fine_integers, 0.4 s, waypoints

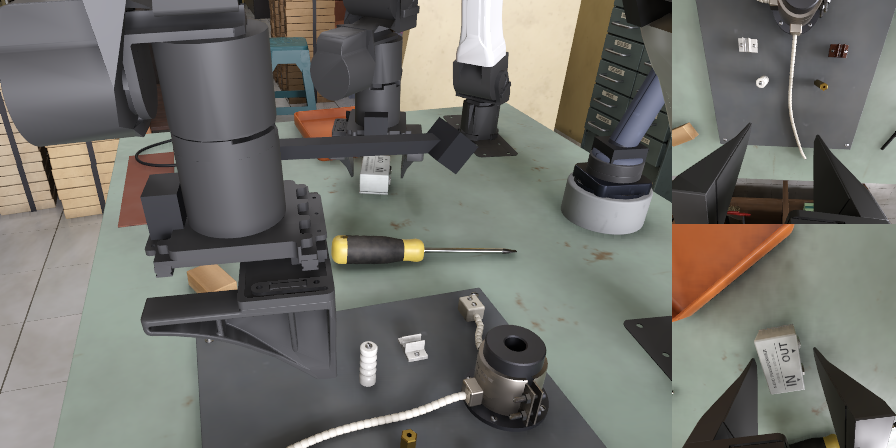R 274 -130 823, -2 -1 -100, -97 22 2, 68. L 398 294 911, -4 -1 -100, 2 100 -1, 75. Camera 424 581 1157, -11 -86 -51, -99 13 0
27376,-13011,82269,19422,-24386,-86,6800,39803,29418,91092,-371,-31003,110,7500

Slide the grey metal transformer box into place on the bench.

27587,-12814,82153,19559,-24435,-138,3212,39803,29417,91092,-372,-31004,110,7500
